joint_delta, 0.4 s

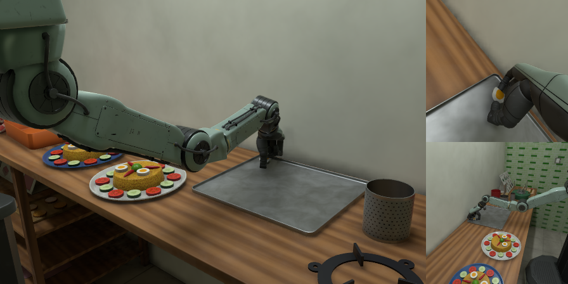R joints 10 54 46 13 -64 -21, 883 -80 1, 1 1 -100, 99 16 1, 16, tips 22 31 128, 23 80 130, 8 52 80, -13 49 72. Torso joints 523. Base. Camera -354 -586 547, 82 47 -33, 49 -87 -4

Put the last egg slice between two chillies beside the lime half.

R497493529498477497499t500501500i500499500m500501502r500500501 B500500500
